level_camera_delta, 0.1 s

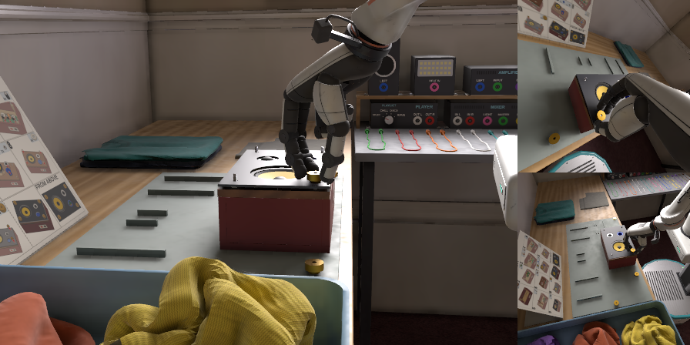R 83 209 919, 0 100 0, -57 0 82, 26, tips 21 43 176, 33 90 178, 9 91 177, -14 57 94, -30 56 85. Base. Camera 347, 0 23 97, 100 2 0

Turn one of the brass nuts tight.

R500500501500500500495t500503501i500497501m500496501r500500500l500500500 B500500500
